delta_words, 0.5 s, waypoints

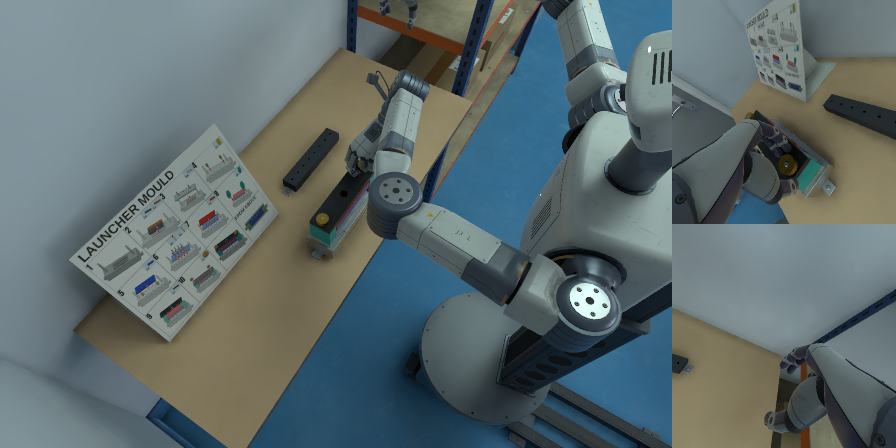R 157 722 1047, 0 100 0, -69 0 73, 67, tips 15 6 124, 24 88 125, 7 88 125, -10 40 66, -21 39 60. L 68 906 717, 0 100 0, 80 0 60, 37, tips 14 -20 125, 24 -72 125, 6 -72 125, -10 -40 64, -21 -40 58. Base. Camera 1045, 0 86 51, 100 0 0

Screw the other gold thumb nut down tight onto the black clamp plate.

R down 1 open 1t500500500i500500500m500500500r500500500l500500500 L away 1 tipaway 0 close 15t501491500i500508501m500509501r500500501l500501502 B499500500
